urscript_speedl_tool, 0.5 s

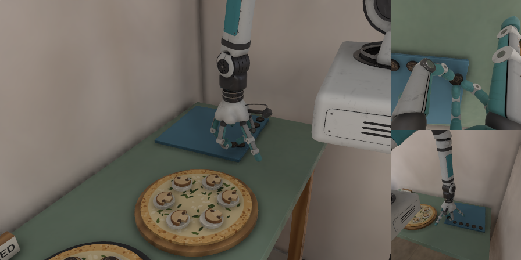R 86 533 895, 0 100 0, -97 0 -24, 21, tips 0 -19 132, 110 -36 132, 11 15 132, -11 15 132, -110 -36 132. Base. Camera 574, -2 47 88, 100 5 0

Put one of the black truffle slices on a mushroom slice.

speedl(in_tool([0.089, 0.074, -0.076, 0.00, 0.00, -0.06]), a=5)
rq_move(224)
set_thumb([0.000, 0.000, 0.000])
set_index([0.000, 0.000, 0.000])
set_middle([0.000, 0.000, 0.000])
set_ring([0.000, 0.000, 0.000])
set_little([0.000, 0.000, 0.000])
set_base([0.000, 0.000, 0.000])
